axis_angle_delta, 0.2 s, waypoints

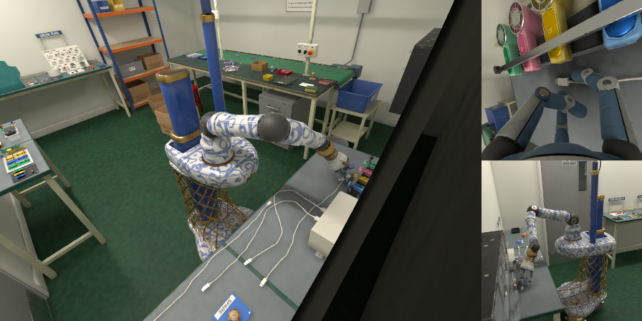R 547 364 33, 48 43 -77, -59 -49 -64, 39, tips 0 29 103, 23 13 147, -23 14 147. Base. Camera 724 -497 759, -56 54 -63, 73 68 -7

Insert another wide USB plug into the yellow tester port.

position: 0.0 0.5 -0.2; rotation: -0.12 -0.22 -0.97 1.3; gripper: 3.8; thumb: 0.0 0.0 0.0; index: -0.1 0.0 -0.1; middle: 0.0 0.0 0.0
